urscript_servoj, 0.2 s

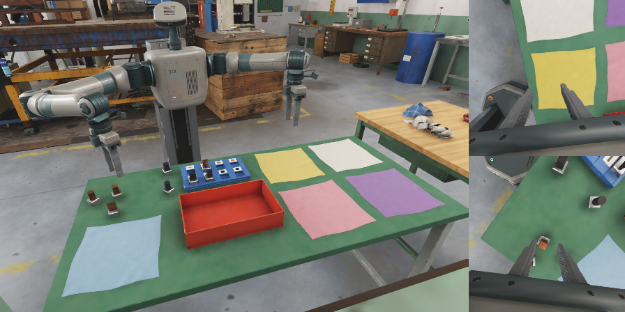R joints 82 70 -76 109 -90 97 -69, 532 -443 122, 0 1 -100, 95 32 0, 47. L joints 94 48 -82 95 94 -101 -56, 631 311 188, 0 0 -100, 97 -24 0, 63. Torso joints 641. Base. Camera 1463 -445 653, -76 41 -51, 49 87 -3
servoj([1.4344, 1.2171, -1.3242, 1.9050, -1.5710, 1.6899, -1.2095]) # right
rq_move(161) # right
servoj([1.6413, 0.8341, -1.4277, 1.6586, 1.6359, -1.7546, -0.9831]) # left
rq_move(130) # left
set_torso([0.641])
set_base([0.000, 0.000, 0.0000])

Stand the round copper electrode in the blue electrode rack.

servoj([1.4163, 1.3028, -1.3150, 1.8233, -1.5816, 1.6799, -1.4813]) # right
rq_move(160) # right
